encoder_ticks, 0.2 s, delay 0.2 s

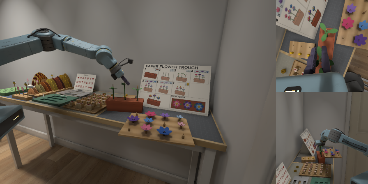R joints -54 67 -74 92 -81 -45 -21, 720 127 946, 62 -12 -77, -18 -98 1, 14. Torso joints 508. Camera 538 -556 1084, 33 91 -26, 94 -34 2
1433,2812,1210,3093,1123,1540,1806,14,508

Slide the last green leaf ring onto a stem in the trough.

1432,2816,1200,3092,1135,1523,1811,29,507
